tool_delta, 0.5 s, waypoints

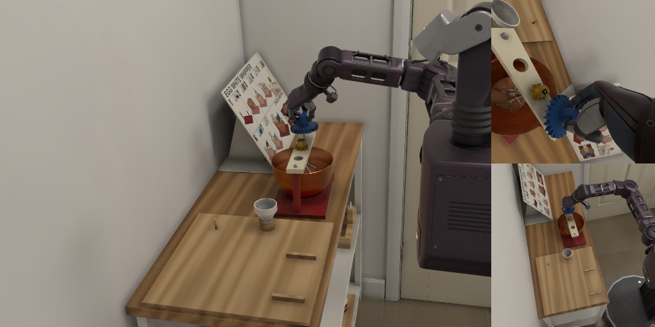R 106 594 1426, 17 90 40, -98 13 12, 20, tips 13 24 104, 18 56 105, 3 57 105, -11 51 102, -23 53 91. Base. Camera 806, -4 45 89, 100 9 0

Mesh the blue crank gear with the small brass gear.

R504499504494497503486t501511497i499493498m500494497r500501500l500501500 B500500500
